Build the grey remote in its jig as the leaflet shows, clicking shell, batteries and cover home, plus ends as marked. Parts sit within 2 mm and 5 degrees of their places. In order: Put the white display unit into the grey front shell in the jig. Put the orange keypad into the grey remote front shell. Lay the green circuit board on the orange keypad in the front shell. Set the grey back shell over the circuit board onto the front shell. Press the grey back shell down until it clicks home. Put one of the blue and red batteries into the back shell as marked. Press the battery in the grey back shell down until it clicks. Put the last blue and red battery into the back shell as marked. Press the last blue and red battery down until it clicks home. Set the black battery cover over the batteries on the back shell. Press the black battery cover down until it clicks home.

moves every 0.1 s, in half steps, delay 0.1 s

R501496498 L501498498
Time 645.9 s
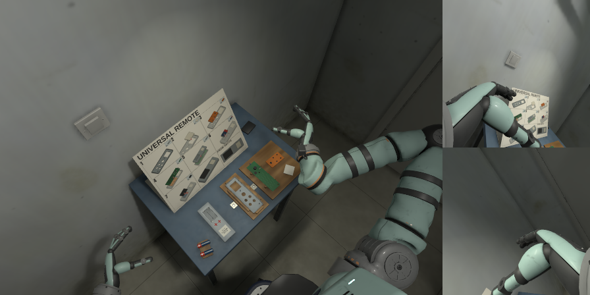C560 R545682376431513571571496570080t513490603i518589604m503590605e626656337 L442701291573525564564507424081t513510603i518411604m503411605e447731186

B500496499
B502485495
B503471491
B504458488
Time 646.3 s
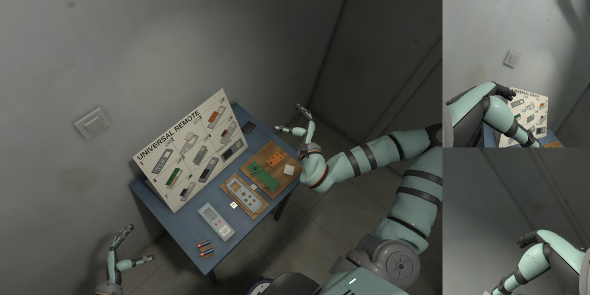C560 R548680377431513572572496569080t513490603i518589604m503590605e629656339 L444701293574524563564507423081t513510603i518411604m503411605e449731189

B506448485
B506443483
B506443483
L498496492 B505447484
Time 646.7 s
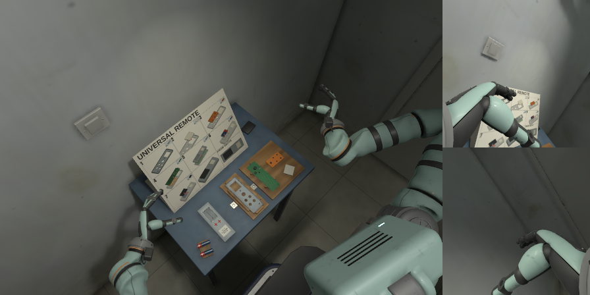C560 R568682396434514574575497566080t513490603i518589604m503590605e647656352 L460701317576525560560507420081t513510603i518411604m503411605e460731212

B505454486
B504464489
B502477493
hold
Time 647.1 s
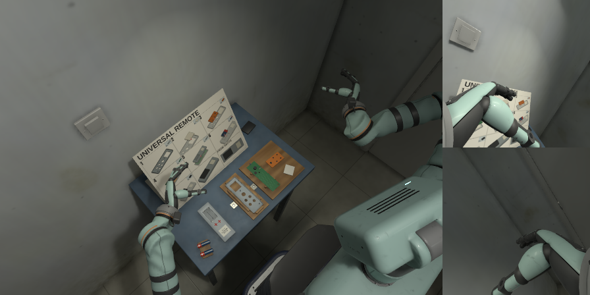C560 R589682414438513577577497563080t513490603i518589604m503590605e664656365 L478700339579526556557507418081t513510603i518411604m503411605e471731232

hold
R492492488
hold
hold
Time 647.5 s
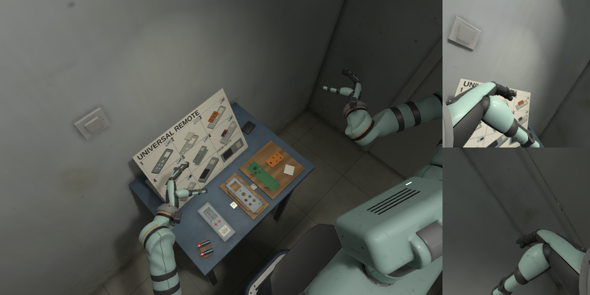C560 R588681412438513577578496563080t513490603i518589604m503590605e665656367 L477701338579525556557507418081t513510603i518411604m503411605e473731234

hold
hold
hold
hold
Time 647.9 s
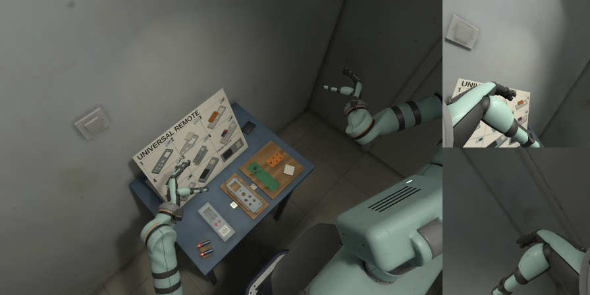C560 R589682414438513577578497563080t513490603i518589604m503590605e666656366 L478700339579525556556507418081t513510603i518411604m503411605e473731234

hold
L501498498
L507512502499502511500
L519542507496506535500e496494495
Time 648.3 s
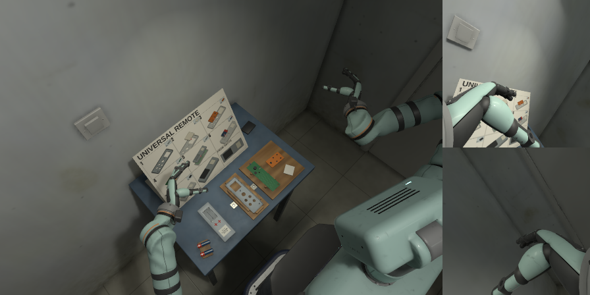C560 R589682413438513577578496563080t513490603i518589604m503590605e666656366 L478701339579526556556508418081t513510603i518411604m503411605e473731234

L531580507494512564500e490488486
L538614501494520590500e487486479
L538640488493532609500e486482475
L533652471492544617500e486478473
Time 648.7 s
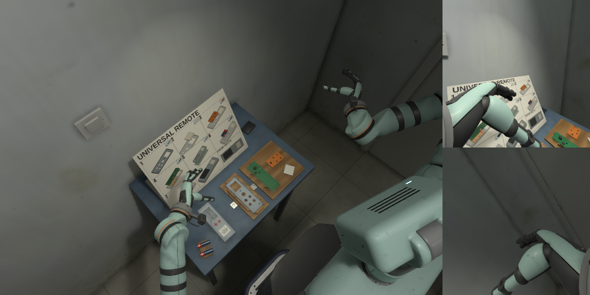C560 R589682413438513577578497563080t513490603i518589604m503590605e666656367 L485724340558567546535530411081t513510603i518411604m503411605e471729231

L527650456492552613500e486478473
L520632450493556600500e486480475
L512602450493552581500e488482481
L507568460495540558500e492484486
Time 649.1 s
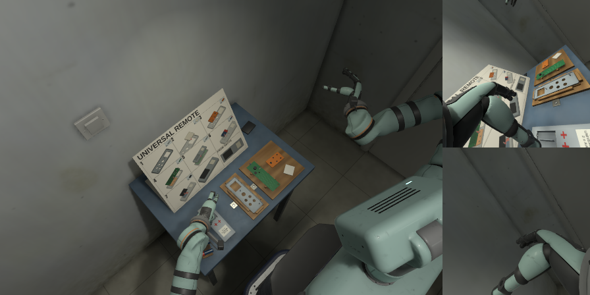C560 R589682413438513577578497563080t513490603i518589604m503590605e666656367 L488756330503595530471529409081t513510603i518411604m503411605e469725225

L505534475497522530500
L503510489497508509500
hold
L500496500500500500500
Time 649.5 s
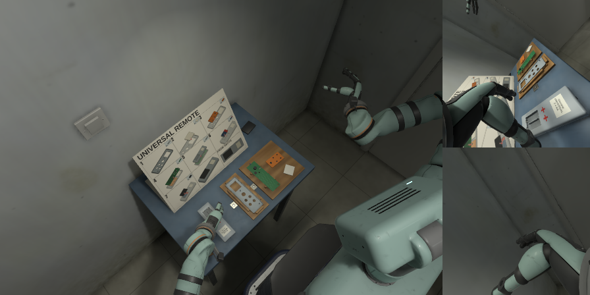C560 R589682413438513577578497563080t513490603i518589604m503590605e666656367 L488763326487595528453519414081t513510603i518411604m503411605e468723223

hold
hold
R506500500498502507500
R519508507495506518500
R534518515489512533500
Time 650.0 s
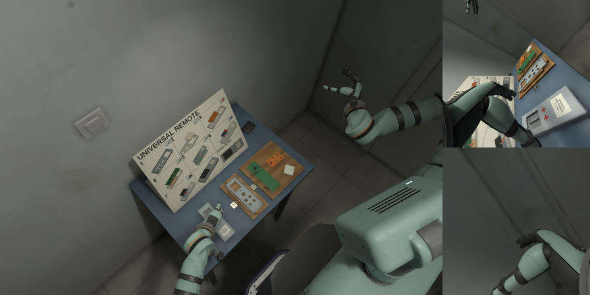C560 R589682413438513578578499563080t513490603i518589604m503590605e666656366 L488763326487595528453519414081t513510603i518411604m503411605e468723223

R550528520483516549500
R564542525480524567500e534526481
R572556524477532582500e536538481
R575570521473540596500e537544478
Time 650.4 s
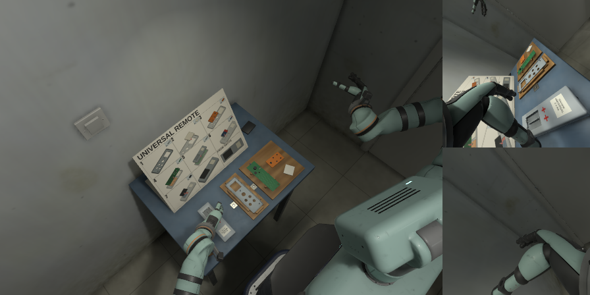C560 R600689418446500584579535550080t513490603i518589604m503590605e672660363 L488763326487595528453519414081t513510603i518411604m503411605e468723223

R575586513470548609500e535556477
R561600502471556619500e530568483
R542612494469564624500e525580486
R517624480463570628500e514586492
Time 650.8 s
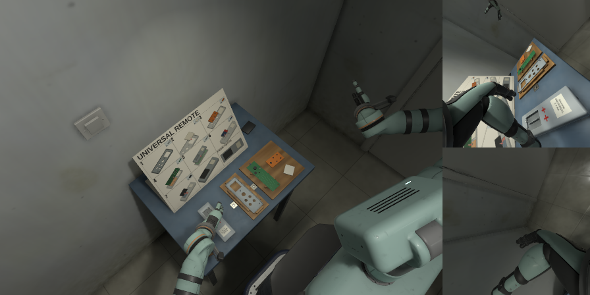C560 R617708422486490598534593515080t513490603i518589604m503590605e679672358 L488763326487595528453519414081t513510603i518411604m503411605e468723223

R483632465457574628500
R448630451452576623500e488596502
R415620440447576614500e477596507
R391602430441570603500e464590511
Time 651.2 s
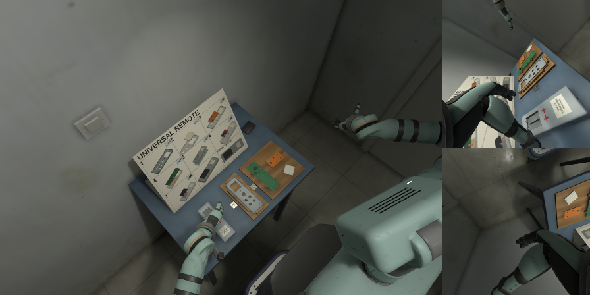C560 R615738415534532588441581493080t513490603i518589604m503590605e680693357 L488763326487595528453519414081t513510603i518411604m503411605e468723223

R377580424437564590500e457578515
R373560419436556578500e451568517
R378538422440548564500e452558514
R393522430446538550500e454546514
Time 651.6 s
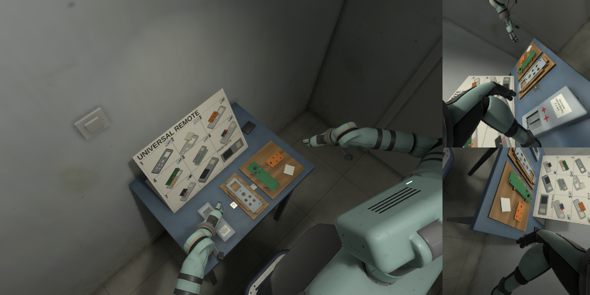C560 R588760398526587542403523511080t513490603i518589604m503590605e670712360 L488763326487595528453519414081t513510603i518411604m503411605e468723223

R413510441453528537500e460534512
R436502455464520527500e469524509
R462498470478514517500e481514506
R485498486490506507500
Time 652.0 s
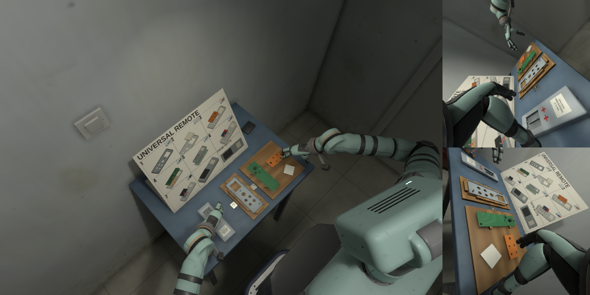C560 R567764384503600505405502530080t513490603i518589604m503590605e661720363 L488763326487595528453519414081t513510603i518411604m503411605e468723223

hold
hold
hold
hold
